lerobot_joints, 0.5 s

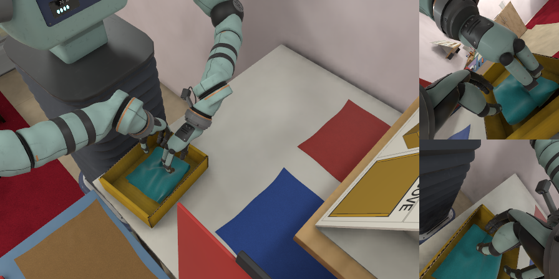R joints 68 47 -88 116 83 -56 12, 335 -56 76, 0 -21 -98, 1 98 -21, 33, tips 12 17 104, 18 62 105, 3 63 105. L joints 44 25 -54 91 89 -59 -19, 413 -52 76, 1 -21 -98, -6 98 -21, 34, tips 12 -17 104, 18 -63 105, 3 -63 105. Torso joints 313. Base. Camera 773 -317 780, -40 43 -81, 74 67 -1
{"right_j1.pos": 68.0, "right_j2.pos": 46.6, "right_j3.pos": -88.1, "right_j4.pos": 115.6, "right_j5.pos": 82.6, "right_j6.pos": -55.7, "right_j7.pos": 11.7, "right_grip.pos": 41, "right_thumb_x.pos": 12.3, "right_thumb_y.pos": 16.7, "right_thumb_z.pos": 104.4, "right_index_x.pos": 17.9, "right_index_y.pos": 62.1, "right_index_z.pos": 105.0, "right_middle_x.pos": 3.4, "right_middle_y.pos": 62.5, "right_middle_z.pos": 105.1, "left_j1.pos": 44.5, "left_j2.pos": 25.1, "left_j3.pos": -54.3, "left_j4.pos": 90.7, "left_j5.pos": 88.7, "left_j6.pos": -58.6, "left_j7.pos": -19.2, "left_grip.pos": 42, "left_thumb_x.pos": 12.4, "left_thumb_y.pos": -16.5, "left_thumb_z.pos": 104.3, "left_index_x.pos": 17.9, "left_index_y.pos": -62.8, "left_index_z.pos": 105.2, "left_middle_x.pos": 3.2, "left_middle_y.pos": -62.9, "left_middle_z.pos": 105.1, "t1.pos": 313.0, "forward.pos": 0.0, "left.pos": 0.0, "turn_left.pos": 0.0}

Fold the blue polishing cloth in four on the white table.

{"right_j1.pos": 66.5, "right_j2.pos": 55.8, "right_j3.pos": -84.1, "right_j4.pos": 123.1, "right_j5.pos": 79.7, "right_j6.pos": -51.9, "right_j7.pos": 16.7, "right_grip.pos": 46, "right_thumb_x.pos": 12.3, "right_thumb_y.pos": 14.6, "right_thumb_z.pos": 104.4, "right_index_x.pos": 17.9, "right_index_y.pos": 64.3, "right_index_z.pos": 105.0, "right_middle_x.pos": 3.4, "right_middle_y.pos": 64.2, "right_middle_z.pos": 105.1, "left_j1.pos": 46.7, "left_j2.pos": 30.0, "left_j3.pos": -53.1, "left_j4.pos": 96.7, "left_j5.pos": 85.2, "left_j6.pos": -60.7, "left_j7.pos": -6.6, "left_grip.pos": 33, "left_thumb_x.pos": 13.4, "left_thumb_y.pos": -23.0, "left_thumb_z.pos": 103.3, "left_index_x.pos": 17.9, "left_index_y.pos": -58.7, "left_index_z.pos": 104.2, "left_middle_x.pos": 3.2, "left_middle_y.pos": -60.9, "left_middle_z.pos": 105.1, "t1.pos": 313.0, "forward.pos": 0.2, "left.pos": 0.0, "turn_left.pos": 0.0}
